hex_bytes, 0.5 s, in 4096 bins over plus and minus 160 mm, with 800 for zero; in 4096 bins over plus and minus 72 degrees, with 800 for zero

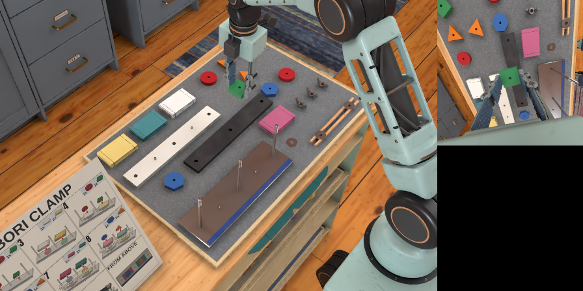R 57 917 912, -1 100 1, 79 1 -62, 41. Base. Camera 1064, 0 79 62, 100 0 0

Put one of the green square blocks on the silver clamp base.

435C9F75E7FE7F8833C4E800800800
